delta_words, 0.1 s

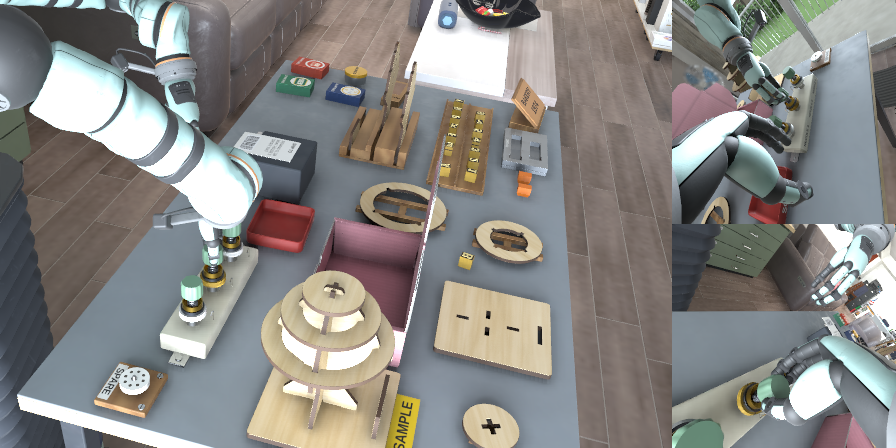R -116 631 786, 1 100 1, -18 -1 98, 21, tips 13 19 104, 20 53 105, 4 52 105. L -190 584 970, 0 100 0, -52 0 85, 47, tips 13 -9 104, 20 -69 105, 5 -69 105. Camera 732, 6 58 81, 99 -10 0

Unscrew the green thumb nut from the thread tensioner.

R left 1 up 1 near 2 ccw 27 close 15t501517495i498489496m500490496 L up 1 tipaway 0 open 1t500500500i500500500m500500500
